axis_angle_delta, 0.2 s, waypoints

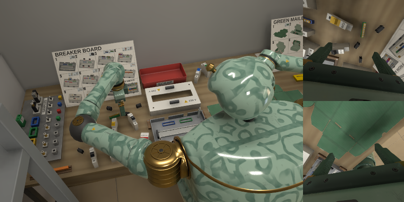R 362 -291 953, 0 0 -100, -67 -74 0, 110. L 556 293 918, 0 1 -100, 100 -3 0, 110. Base. Camera -211 337 1761, 65 -17 -74, -30 -95 -5

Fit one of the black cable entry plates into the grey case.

right position: 0.0 0.0 -0.1
left position: 1.8 1.2 -0.1; rotation: 0.00 0.00 -1.00 6.0; gripper: 7.0
base: 0.0 0.0 0.0
